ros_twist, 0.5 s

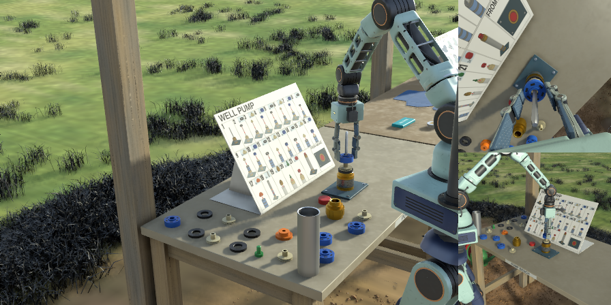R 544 -75 939, 0 0 -100, -29 -96 0, 51. Base. Camera -872 1195 1656, 81 -46 -35, -51 -86 -4

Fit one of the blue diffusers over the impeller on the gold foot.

twist: {linear: {x: -0.004, y: 0.001, z: -0.039}, angular: {x: 0.00, y: 0.00, z: 0.33}}
gripper: {position: 0.041}
cmd_vel: {linear: {x: 0.000, y: 0.000}, angular: {z: 0.000}}
